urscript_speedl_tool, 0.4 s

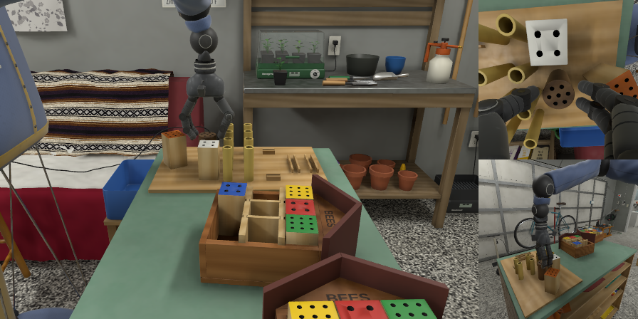R -96 368 1103, 0 100 0, -99 0 13, 61, tips 0 -43 176, 15 41 178, -15 41 178. Base. Camera 1319, 0 38 92, 100 0 0

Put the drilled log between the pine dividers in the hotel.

speedl(in_tool([0.000, 0.000, 0.000, 0.00, 0.00, 0.00]), a=5)
rq_move(186)
set_thumb([0.000, 0.022, 0.000])
set_index([0.000, -0.023, 0.000])
set_middle([0.000, -0.023, 0.000])
set_base([0.000, 0.000, 0.000])
